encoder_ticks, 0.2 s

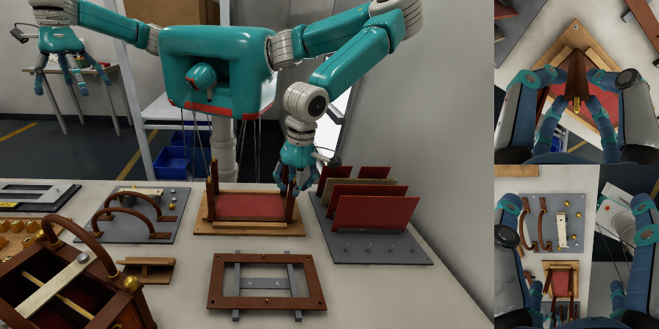R joints 103 44 -76 82 108 -96 -99, 493 -127 1161, 0 0 -100, -94 35 0, 126, tips 0 -73 123, 72 0 123, 0 72 123, -72 0 123. L joints 103 88 -124 115 -83 57 64, 381 422 959, 0 2 -100, 91 42 1, 32, tips 0 23 123, 22 0 123, 0 -23 123, -23 0 123. Torso joints 492. Base. Camera 851 498 1306, -78 -34 -53, -41 91 3
3225,2547,1184,2977,3276,958,919,126,0,-73,123,72,0,123,0,72,123,-72,0,123,3217,3047,640,3362,1101,2699,2776,32,0,23,123,22,0,123,0,-23,123,-23,0,123,492,0,0,2048

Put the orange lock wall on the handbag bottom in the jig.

3225,2547,1184,2978,3276,958,920,126,0,-73,123,72,0,123,0,72,123,-72,0,123,3224,3053,643,3365,1106,2709,2774,33,0,23,123,23,0,123,0,-23,123,-23,0,123,492,0,0,2048
